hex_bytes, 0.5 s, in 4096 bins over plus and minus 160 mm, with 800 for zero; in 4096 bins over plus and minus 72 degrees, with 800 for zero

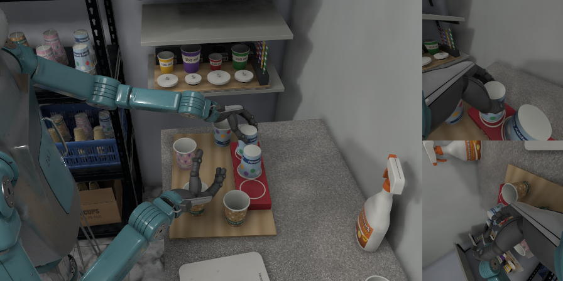R 4 677 667, 34 -42 84, 54 82 19, 87, tips 15 -4 124, 21 98 125, 4 98 125. L 129 778 903, 62 71 -34, -48 0 -88, 48, tips 15 -14 125, 21 -76 125, 4 -78 126. Base. Camera 1812, 0 67 74, 100 -1 0

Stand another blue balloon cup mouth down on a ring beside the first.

80080080080080080014E8008008008008008008008008007BF807841800800800A77800800800800800800800800800800800800
